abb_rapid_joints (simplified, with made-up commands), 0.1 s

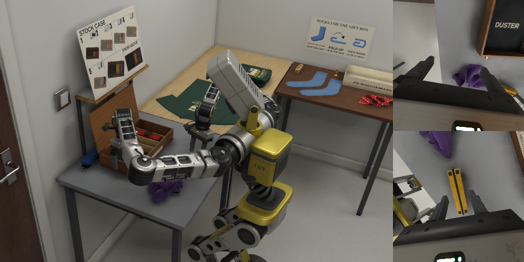R joints 109 19 -100 128 98 -66 26, 270 17 101, 3 20 -98, 99 -14 0, 50. L joints 111 64 -99 103 101 -98 39, 424 315 161, 0 0 -100, 0 -100 0, 110. Torso joints 321. Base. Camera -529 1288 1199, 45 -71 -55, -82 -57 6
T_ROB_R: MoveAbsJ [109.4,19.1,-99.6,128.0,97.9,-65.9,25.6], v10, fine, tool0;
T_ROB_R: g_MoveTo 49.6;
T_ROB_L: MoveAbsJ [110.9,63.5,-98.6,102.7,101.3,-97.9,39.3], v10, fine, tool0;
T_ROB_L: g_MoveTo 110.0;
Set_torso [321.5];
Set_base [0.0,0.0,0.0];

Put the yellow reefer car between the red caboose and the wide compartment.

T_ROB_R: MoveAbsJ [108.2,18.7,-101.0,128.5,95.4,-64.9,26.7], v80, fine, tool0;
Set_base [-0.1,0.0,0.0];
